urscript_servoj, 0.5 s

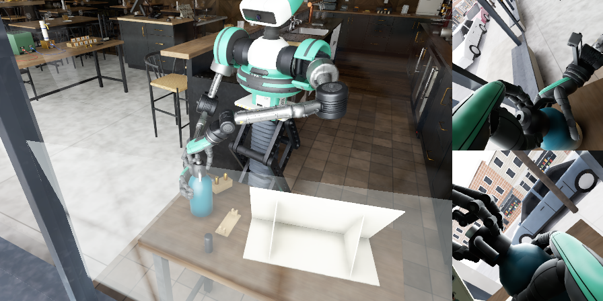R joints 20 11 -42 65 -21 22 131, 521 77 127, 11 99 0, 99 -11 0, 87, tips 16 -9 124, 20 92 125, 4 93 126, -13 92 122, -27 92 108. L joints 85 42 -96 90 99 -45 -22, 519 71 214, 0 0 -100, -44 90 0, 43, tips 17 -16 124, 24 -73 125, 6 -75 125, -10 -41 58, -21 -40 52. Torso joints 375. Base. Camera 1124 704 802, -66 -55 -52, -65 76 2
servoj([0.3523, 0.1989, -0.7311, 1.1367, -0.3703, 0.3831, 2.2795]) # right
rq_move(25) # right
set_thumb([0.016, -0.009, 0.124]) # right
set_index([0.020, 0.092, 0.125]) # right
set_middle([0.004, 0.093, 0.126]) # right
set_ring([-0.013, 0.092, 0.122]) # right
set_little([-0.027, 0.092, 0.108]) # right
servoj([1.4841, 0.7277, -1.6774, 1.5642, 1.7192, -0.7808, -0.3795]) # left
rq_move(141) # left
set_thumb([0.017, -0.016, 0.124]) # left
set_index([0.024, -0.073, 0.125]) # left
set_middle([0.006, -0.075, 0.125]) # left
set_ring([-0.010, -0.041, 0.058]) # left
set_little([-0.021, -0.040, 0.052]) # left
set_torso([0.375])
set_base([0.000, 0.000, 0.0000])

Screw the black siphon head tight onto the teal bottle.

servoj([0.3529, 0.1987, -0.7341, 1.1300, -0.3692, 0.3878, 2.2829]) # right
rq_move(64) # right
set_thumb([0.015, 0.000, 0.126]) # right
set_index([0.021, 0.085, 0.127]) # right
set_middle([0.004, 0.090, 0.126]) # right
set_ring([-0.013, 0.088, 0.122]) # right
set_little([-0.027, 0.089, 0.110]) # right
servoj([1.3661, 0.3543, -1.4298, 0.8965, 2.0186, -1.5116, -1.6244]) # left
rq_move(179) # left
set_thumb([0.013, -0.039, 0.119]) # left
set_index([0.022, -0.063, 0.123]) # left
set_middle([0.006, -0.064, 0.122]) # left
set_ring([-0.010, -0.042, 0.056]) # left
set_little([-0.021, -0.041, 0.052]) # left
set_torso([0.376])
set_base([0.000, 0.000, 0.0002])
